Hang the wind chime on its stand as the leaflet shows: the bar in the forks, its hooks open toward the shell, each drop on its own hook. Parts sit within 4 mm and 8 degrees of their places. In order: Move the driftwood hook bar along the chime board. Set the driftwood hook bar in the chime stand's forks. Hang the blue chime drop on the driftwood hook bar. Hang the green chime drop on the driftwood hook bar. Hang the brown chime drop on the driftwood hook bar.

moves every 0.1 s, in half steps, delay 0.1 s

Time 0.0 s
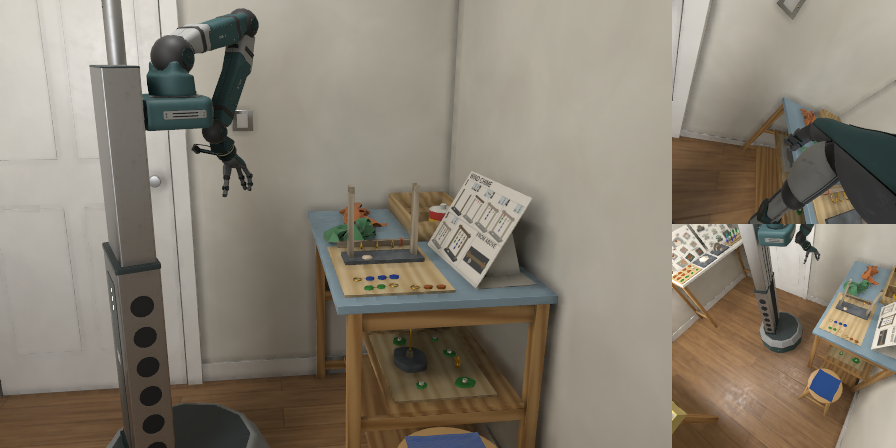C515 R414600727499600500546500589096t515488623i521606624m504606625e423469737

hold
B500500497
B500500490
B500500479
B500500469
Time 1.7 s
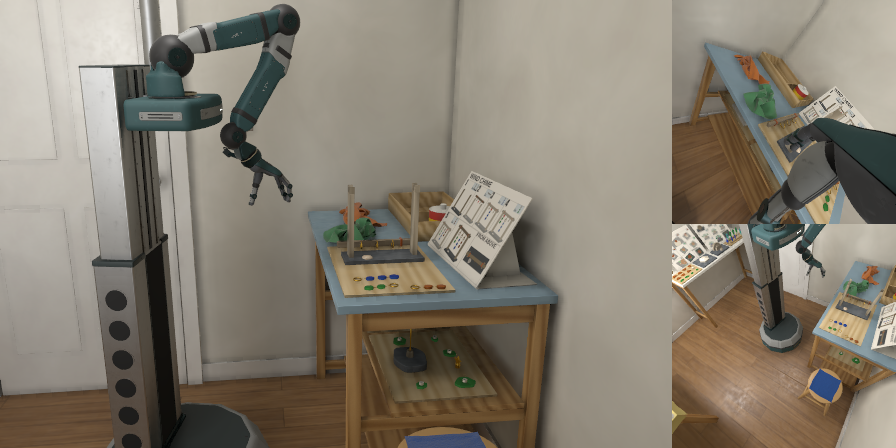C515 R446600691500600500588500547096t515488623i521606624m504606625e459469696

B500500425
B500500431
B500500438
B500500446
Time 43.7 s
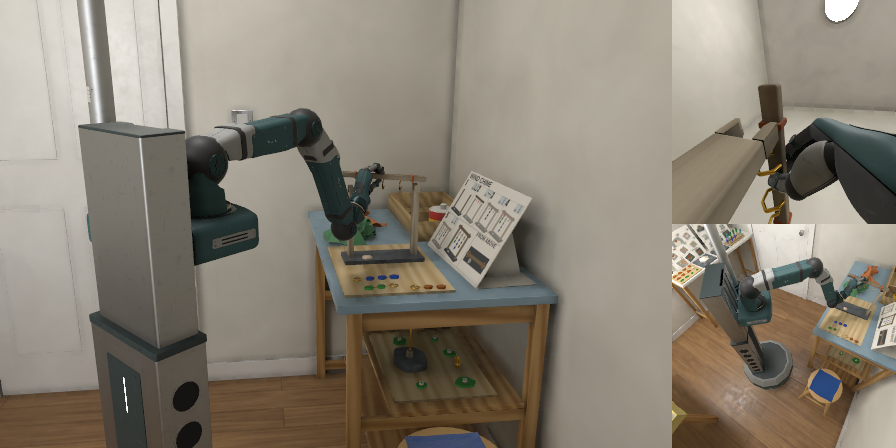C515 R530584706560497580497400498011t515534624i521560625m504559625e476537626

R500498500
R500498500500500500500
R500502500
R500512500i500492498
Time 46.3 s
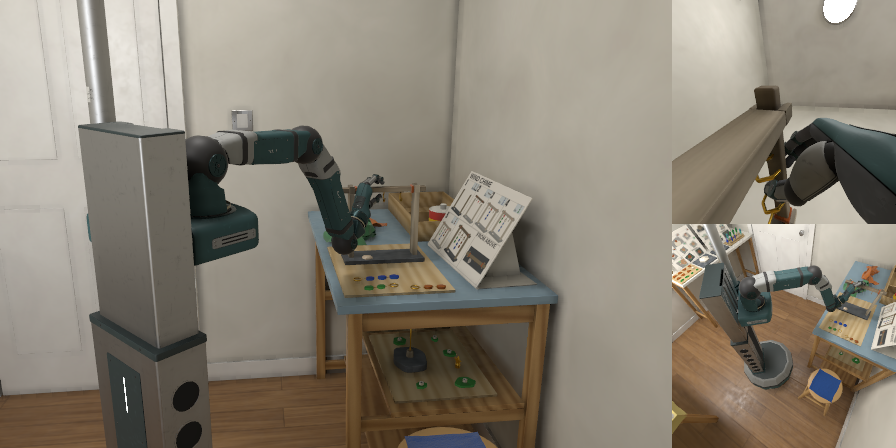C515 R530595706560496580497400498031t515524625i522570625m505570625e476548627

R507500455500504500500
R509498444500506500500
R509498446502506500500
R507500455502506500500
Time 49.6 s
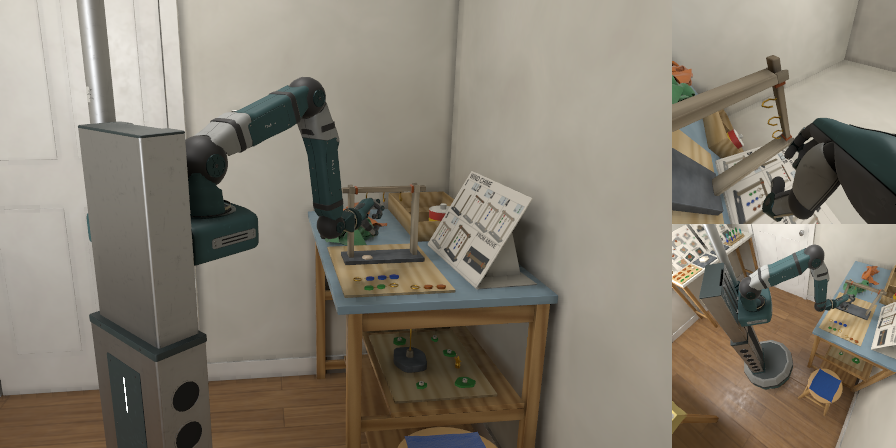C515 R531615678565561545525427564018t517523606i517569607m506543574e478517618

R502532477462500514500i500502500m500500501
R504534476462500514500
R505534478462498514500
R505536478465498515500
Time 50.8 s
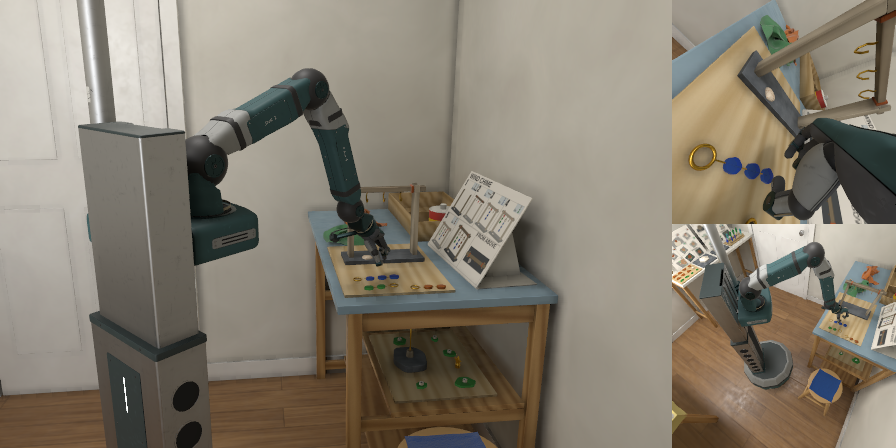C515 R533642662540591489530498595018t517524606i517570607m506543574e480512613

hold
R500502500500500500500
hold
hold
R500516500
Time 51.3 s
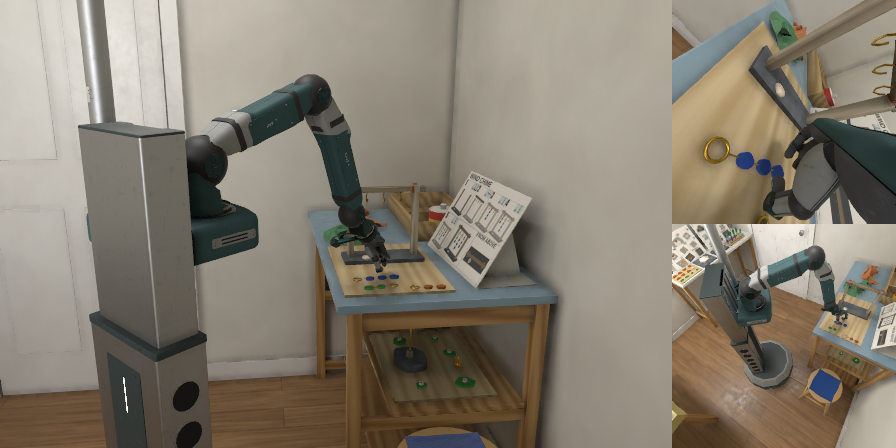C515 R533646661539591488530500596018t517524606i517570607m506543574e482516614

R500534500
R500540498
R500534500
R500520500
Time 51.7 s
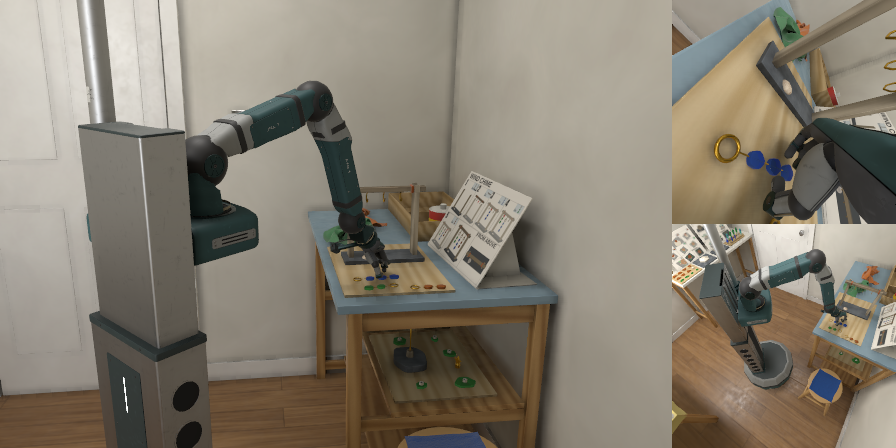C515 R533651661539591488530500596018t517524606i517570607m506543574e483520615

hold
Ri500500501
Rt501505500i500496501
hold
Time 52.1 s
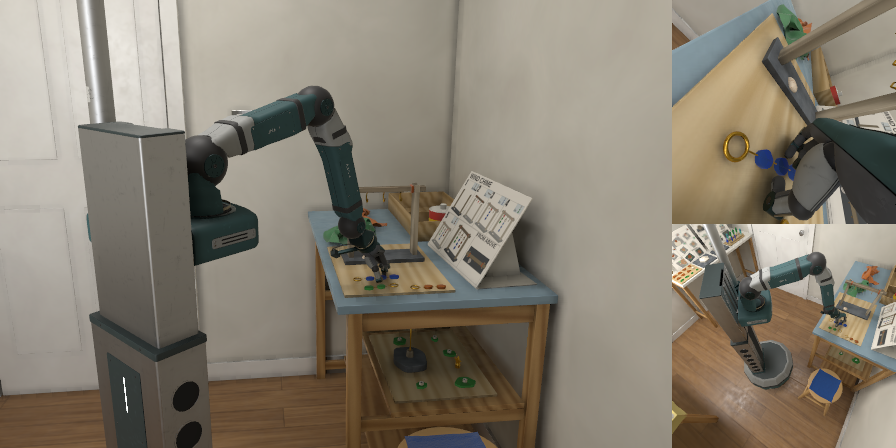C515 R533654661539591488530500595017t517524606i517570607m506543574e484523615

Ri501496501
Rt500502500i500495500
Ri501495500
Rt500502500i501495500
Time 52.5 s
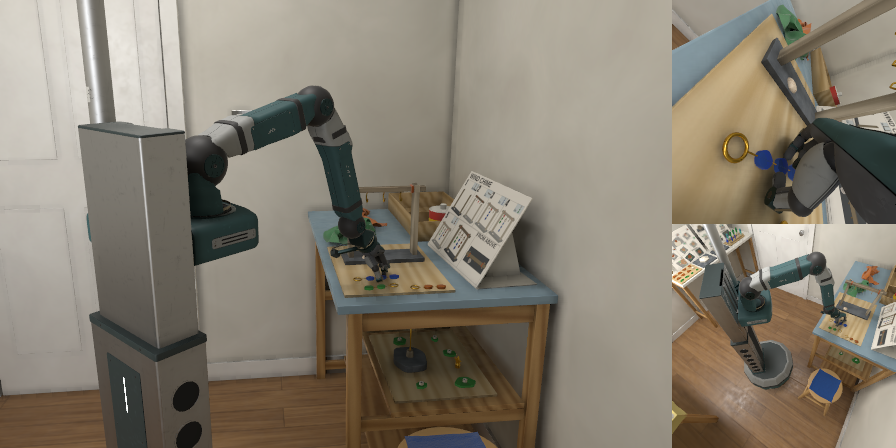C515 R533653661539591488530500595010t517529606i517566608m506543574e483522615

Rt500502500i500495500
Rt500500499i500499499
Rt501503498i501496498m500500498
Rt501507496i502492496m500500497
Rt501508497m500500497
Rt500509497i501491497m500500497
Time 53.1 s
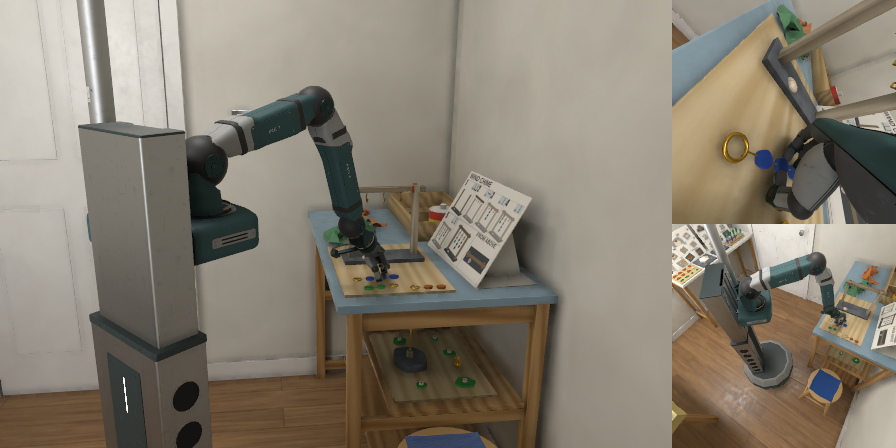C515 R533654661539591488530500595007t518530605i518563607m506543571e483523615

Rt501509497m500500497
Rm500500497
Ri502490496m500500497
R500500498
R500490498m500500497
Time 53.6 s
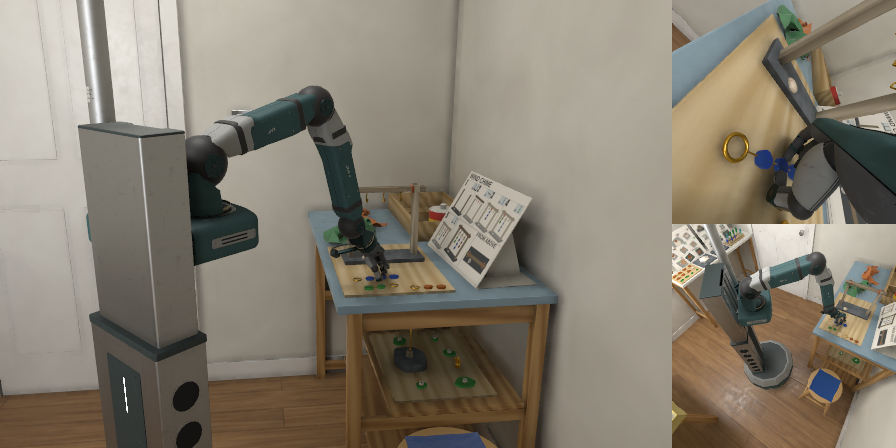C515 R533653661539591488530500596007t517531606i518563607m506543568e483522615

R500478500500502502500
R503462503505506505500t500507497i501492497m500500497
R503454505508512508500t500504498i501495498m500501498
R506456509512520514500t500503498i501496498m500501498
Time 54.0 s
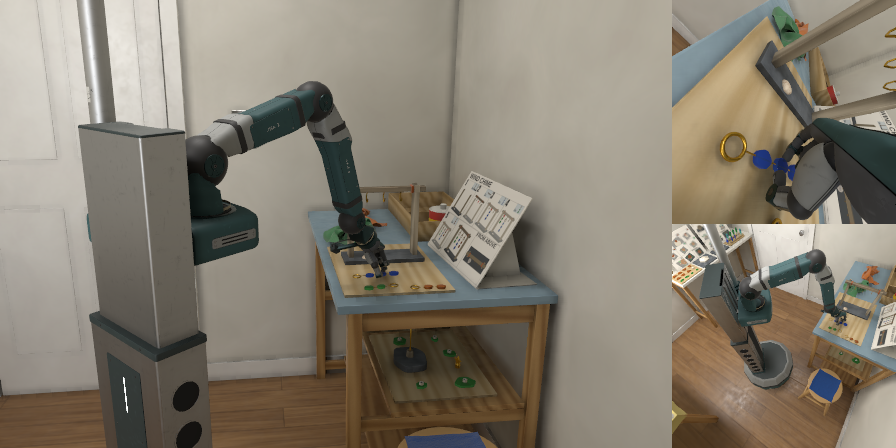C515 R533649661537592488532499595007t518531606i518562608m506544565e483519615

R507464511515526517500m500501499
R507470511517530518500i500496498
R505474513519530520500
R505476513518530520500
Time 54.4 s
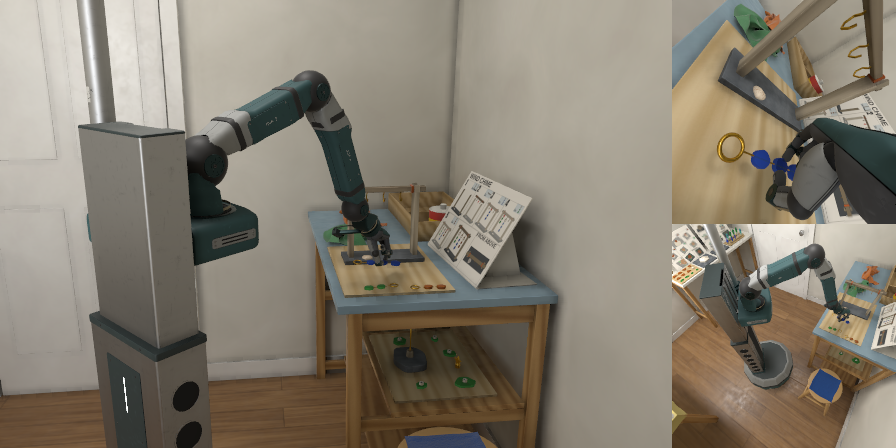C515 R534642663525596493548494588008t518531606i518563608m506545563e481513613

R505478513518530520500
R507478513517530518500
R507478513519530518500
R505478513517530518500
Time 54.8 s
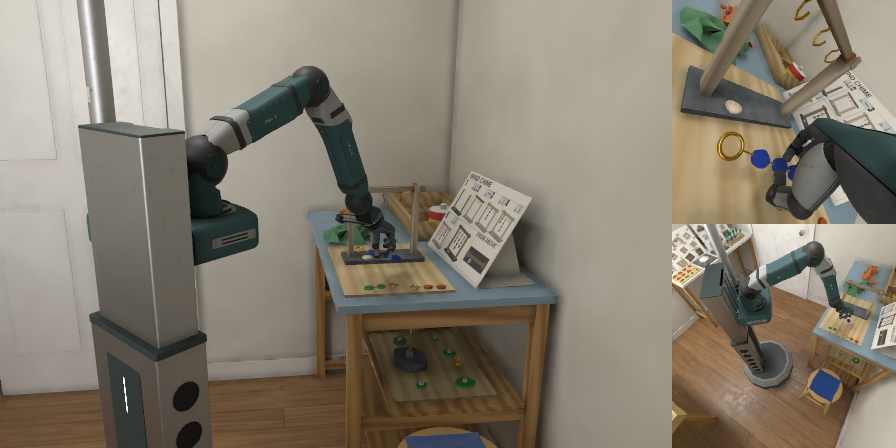C515 R534637667511599502567492574008t518531606i518563608m506545563e481511611

R506480515518530520500
R506480515518530520500
R505480513517530518500
R505480513517530518500
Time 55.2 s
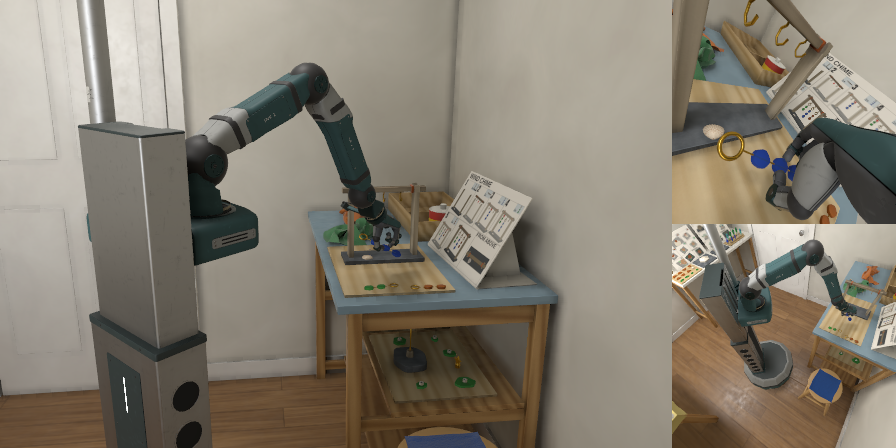C515 R535633670498599514582494557008t518531606i518563608m506545563e480509611

R505480513517530518500
R506480515517530518500
R505480513516530521500
R505480513516530521500
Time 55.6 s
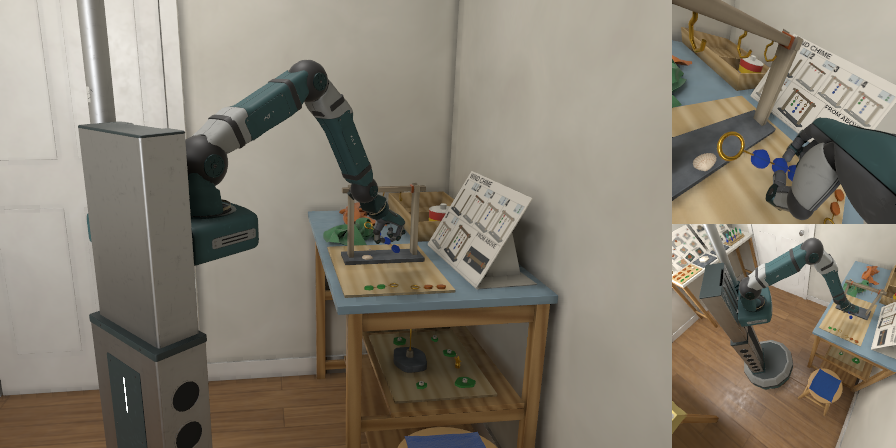C515 R536629673490596526592499540008t518531606i518563608m506545563e480507610

R503480514515530519500
R503480514517530518500
R503480514517530518500
R503480514516530521500
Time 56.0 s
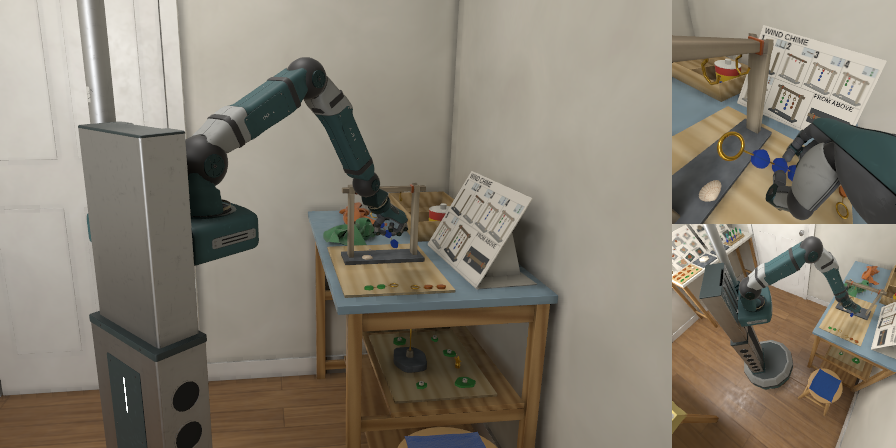C515 R536625676484590540598509519008t518531606i518563608m506545563e479506610

R504482516516530521500
R502482518516530521500
R501484520515530519500t500504498i501495498
R502484524515528519500t500503498i501496498
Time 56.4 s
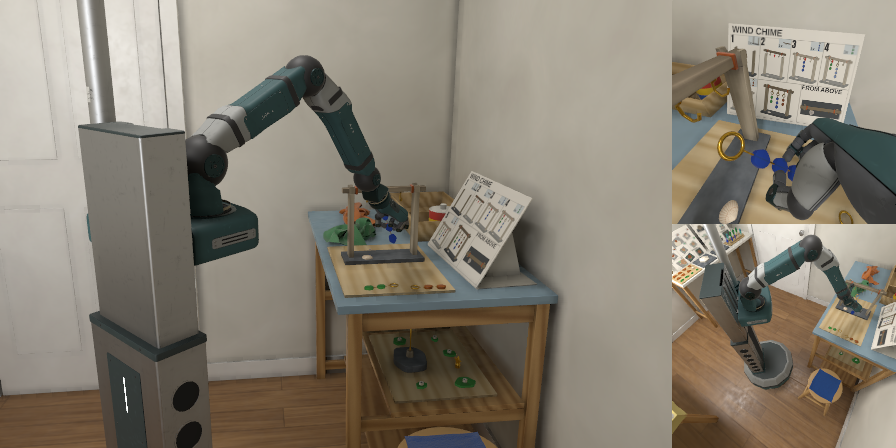C515 R537621680482582554598522499008t518531606i518563608m506545563e478505610

R501488527515526517500t500504498i501495498
R498492532510518514500t500503498i501496498
R496498534506510509500t500504498i501495498
R498500523t500503498i501496498
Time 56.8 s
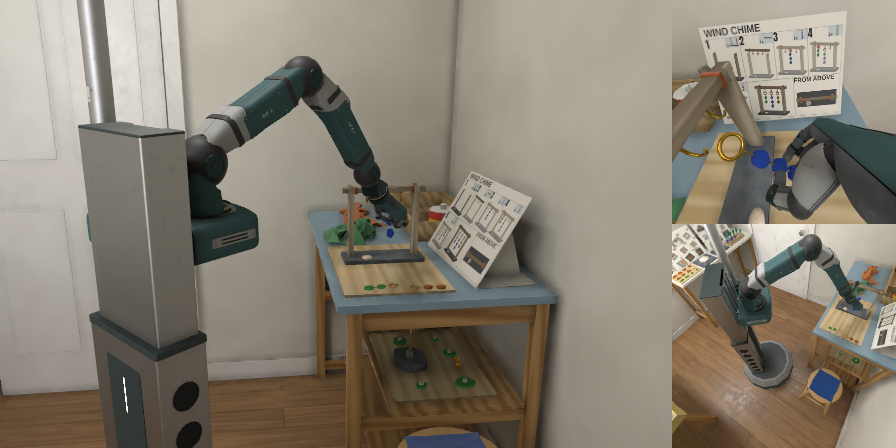C515 R537617687483573567591537483008t518531606i518563608m506545563e477505612

R500500508502502501500
hold
hold
R499504504502500500500
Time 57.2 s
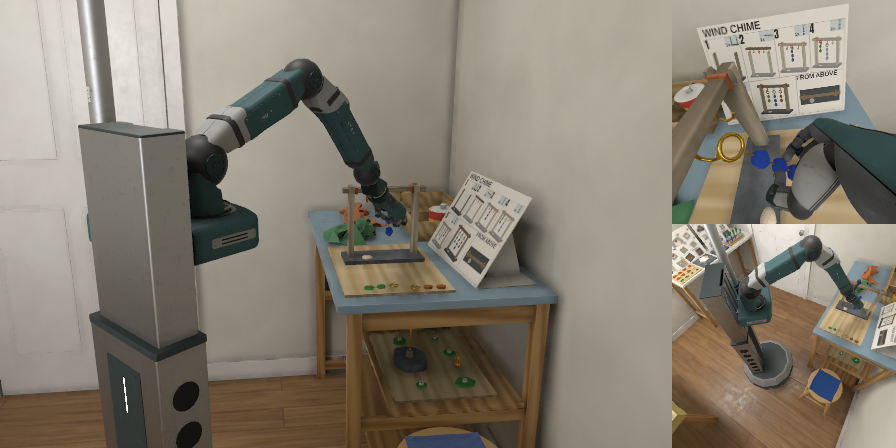C515 R537617690483571568590539482008t518531606i518563608m506545563e477507613

R498506509506502499500
R499508511507502496500
R499508513507502496500
R498510515506502499500
